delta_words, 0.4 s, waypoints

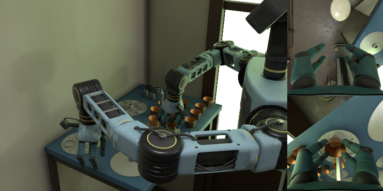R 111 737 1202, -6 99 12, -89 0 -46, 33, tips 18 -25 130, 19 24 131, -19 24 130, -19 -24 131. L -151 623 822, 0 100 0, 19 0 98, 49, tips 19 33 131, 19 -32 131, -19 -32 131, -19 32 131. Base. Camera 825, 0 45 89, 100 0 0

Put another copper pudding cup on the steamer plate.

R left 8 down 19 near 4 ccw 3 close 15t500506498i500489497m500490497r500511497 L right 1 up 1 tipaway 0t500499500i500500500m500500500r500500500 B500500500
